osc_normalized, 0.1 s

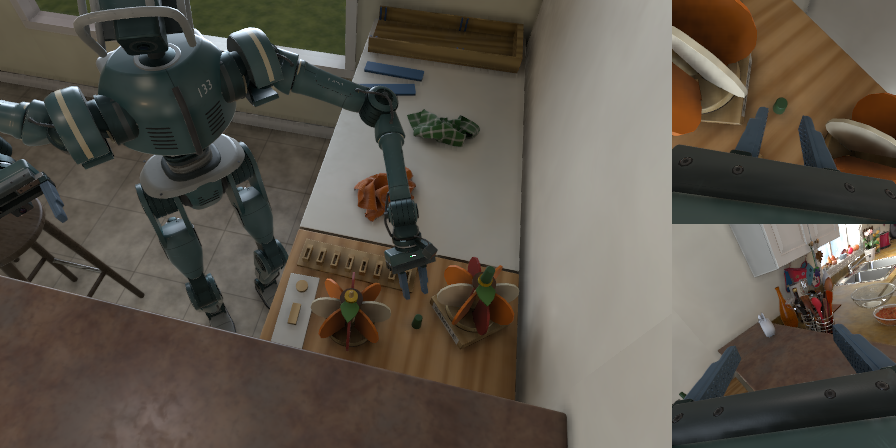R 399 -333 1367, 99 7 -9, 6 -99 -15, 110. L 636 317 917, 58 -13 -81, -21 -98 0, 38. Base. Camera 1001 -129 1967, -50 30 -81, 52 85 0

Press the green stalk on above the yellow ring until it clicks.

[0.000, 0.000, 0.000, 0.000, 0.000, 0.000, -1.00, 0.018, -0.001, -0.055, 0.005, 0.001, -0.003, 0.31, 0.000, 0.000, 0.000]
